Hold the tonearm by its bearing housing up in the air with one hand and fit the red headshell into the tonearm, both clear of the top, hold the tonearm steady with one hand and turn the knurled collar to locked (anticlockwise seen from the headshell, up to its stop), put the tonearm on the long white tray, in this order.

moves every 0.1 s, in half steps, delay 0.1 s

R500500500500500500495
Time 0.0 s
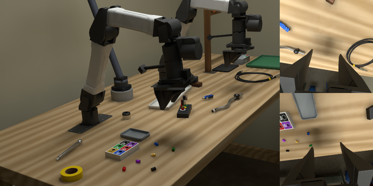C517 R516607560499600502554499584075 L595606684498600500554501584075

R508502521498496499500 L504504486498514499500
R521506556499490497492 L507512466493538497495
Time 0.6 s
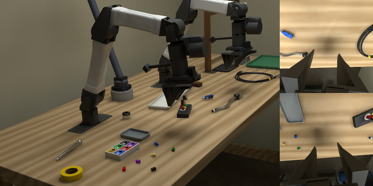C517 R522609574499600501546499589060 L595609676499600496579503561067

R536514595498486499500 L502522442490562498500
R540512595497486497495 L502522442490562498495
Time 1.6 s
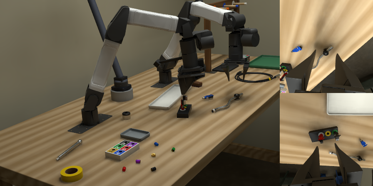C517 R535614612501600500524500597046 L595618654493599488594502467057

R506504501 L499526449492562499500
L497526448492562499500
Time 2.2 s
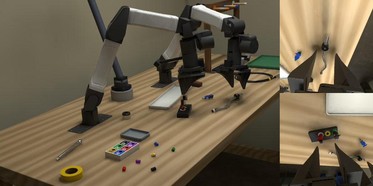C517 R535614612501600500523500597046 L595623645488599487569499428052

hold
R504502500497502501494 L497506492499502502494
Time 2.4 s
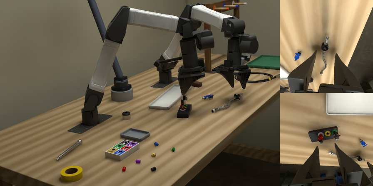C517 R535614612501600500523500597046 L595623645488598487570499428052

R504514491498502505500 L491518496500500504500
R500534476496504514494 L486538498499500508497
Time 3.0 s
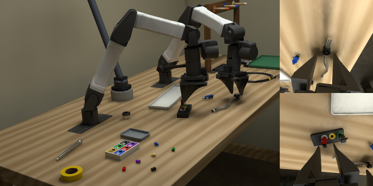C517 R535621609492600499526503596038 L593630644485598486570500429044

R494540493 L495534502
R496536494 L493530501
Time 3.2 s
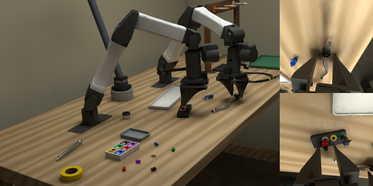C517 R534624608491600499526504597038 L593632644485598485570500429044

R496526494 L493524501
hold
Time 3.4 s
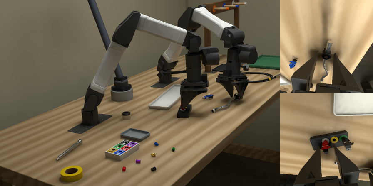C517 R534626608491600499526504597038 L593633644485598485570500428044

hold
L496514500
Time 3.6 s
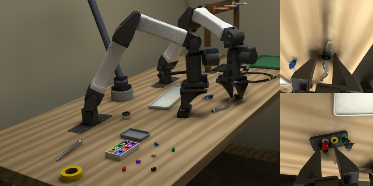C517 R534626608491600499526504597038 L593634645485598485570500429044

hold
R496512494499500502462 L494514499500500504460
L494512499500500504460
L494514499500500504465
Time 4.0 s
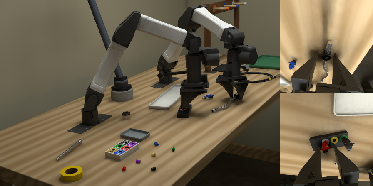C517 R534627608491600499526504596034 L593634645485598485570500429035

R499508493
L494512499
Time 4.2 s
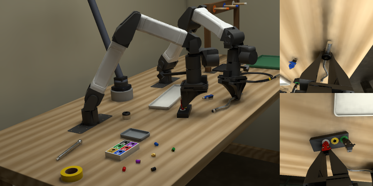C517 R534627608490600499526504597010 L593634644485598485570500429023

R501494494498500499500
R504474495499500497500
R506452496500500496500 L498494499499500502500
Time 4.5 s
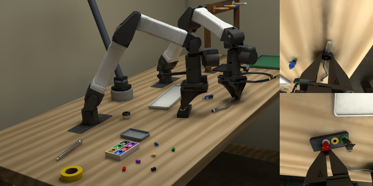C517 R534626608490599499526504597010 L593634644485598485570500429023

R508432497 L499466497498500499500
R512424499500502491500 L500442496496500498500
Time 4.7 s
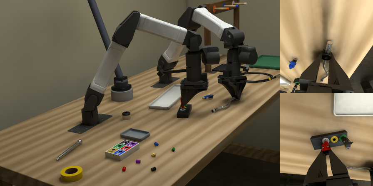C517 R534622608490599499526504597010 L593633645484598486570501428023

R516422499502504486500 L504422491491502496500
R508430501507508484500 L499418482482504492500
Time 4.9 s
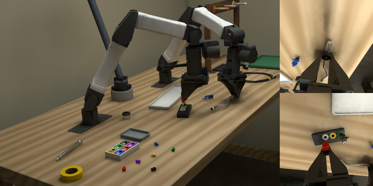C517 R535618608491600499526503596010 L593630645484598486570502429023

R493440506513514482500 L496422476473508488500
R484446506518522475500 L491430467459512484500
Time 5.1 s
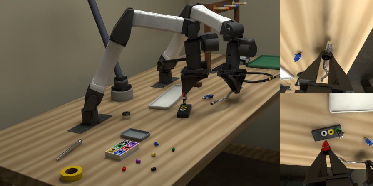C517 R536613609496600502529500596010 L593625644486597482569497428023

R477448507525530465500 L483440459447518480500
R475454506529532460500 L478448457441520480500
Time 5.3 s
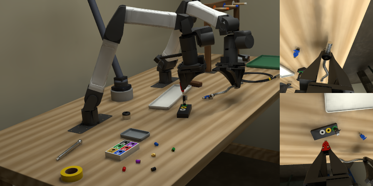C517 R534607610509599510537488592010 L592618640491593466565479427023

R474460508529532460500 L480454458441520480500
R476466509528532462500 L482456459441518480500
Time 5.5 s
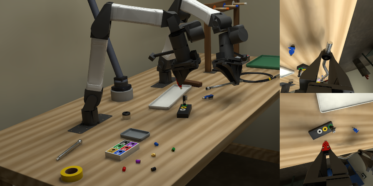C517 R532604610520597515542477588010 L591615638494588453560466428023

R474466508528532462500 L483454459441518480500
R475466506529530460500 L483452459441518480500
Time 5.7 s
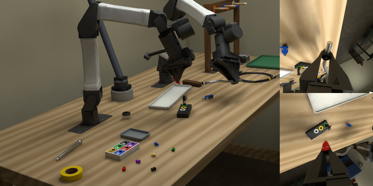C517 R531601611534592521547464580010 L589613634496579439554450432023

R475466506529530460500 L483450459442518478500
R476466504529530460500 L484448462440518477500
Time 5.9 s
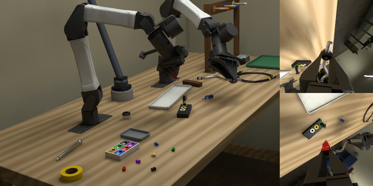C517 R529598611548584525549451572010 L587610630496567426548436439023

R476466504528530462500 L483448464440518477500
R476466504528530462500 L482452463441518480500
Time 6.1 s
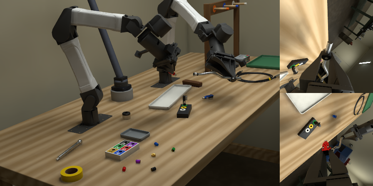C517 R526595612564572526548436560010 L585606626496550413539421452023

R475468506529530460500 L478460461443518481500
R476470504529532460500 L476460461441518480500
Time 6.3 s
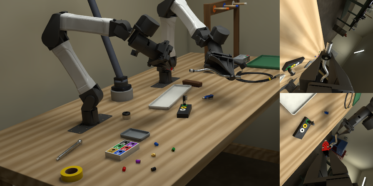C517 R525592612572564526546427552010 L584604624494538408534414462023

R476472500526532461500 L475464462443520481500
R478470501526532463500 L473464463443520481500
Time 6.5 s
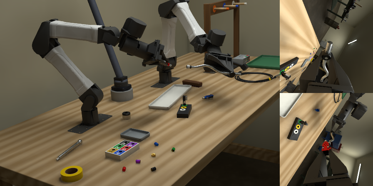C517 R523589613583551523540417540010 L583600620491520402526406478023

R477470503526530461500 L471456463444520479500
R476470504528530462500 L475462473455518482500
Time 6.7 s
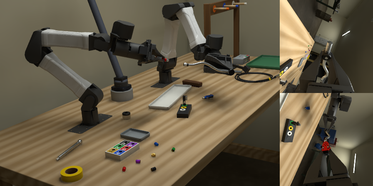C517 R521586613591538518532410529010 L581597616487503401519402494023

R476472504528530462500 L482478487475512488500
R488480503522524471500
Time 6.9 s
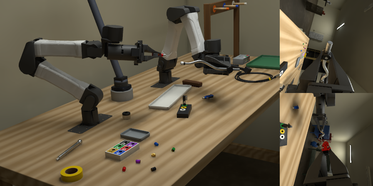C517 R518582613597522510520403516010 L579594615482491402515401506023

R504494502515516482500
R512508499507510494500
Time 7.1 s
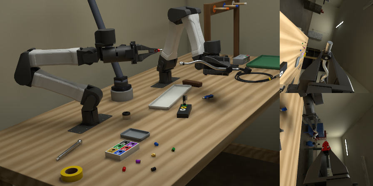C517 R518580614599515507514401510010 L579594615482491402514401507023

R507512499
hold
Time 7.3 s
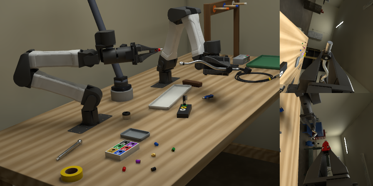C517 R519580614599513505512401508010 L579594615482491402514401507023

hold
hold
R506526496501502507500 L488488492495504498500
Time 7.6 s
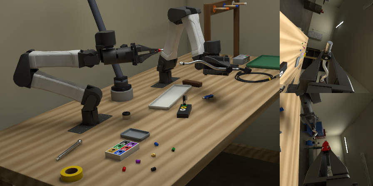C517 R520579613599511504510401509010 L579594615482491402514401507023

R515532491500504509500 L483488490495506498500
R520538489499504511500 L484490491
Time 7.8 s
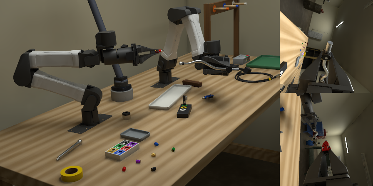C517 R520581613599512504512401509010 L578594614481490402514401507023

R518536489500504509500
R517536488500504509500 L495488496
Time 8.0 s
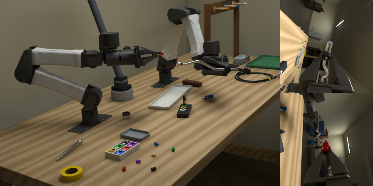C517 R522583613599515503515402508010 L577594614480490402515401507023

R516532490500504509500
R518526490499504506500
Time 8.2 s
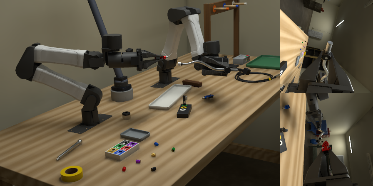C517 R524587612598519502519402508010 L577594614480490402514401507023

R520524489499504506500
R521520488499504506500
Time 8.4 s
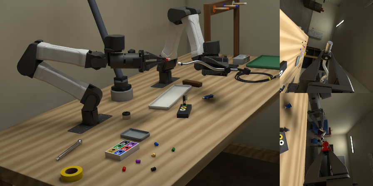C517 R526589611598521501521403508010 L577594614480490402514401507023

R522520490
R521510497499502502500
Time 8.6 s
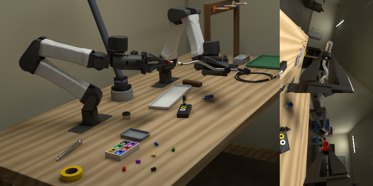C517 R527591611597524501524403508010 L577594614480490402514401507023

R518500499499500497500
R511492501
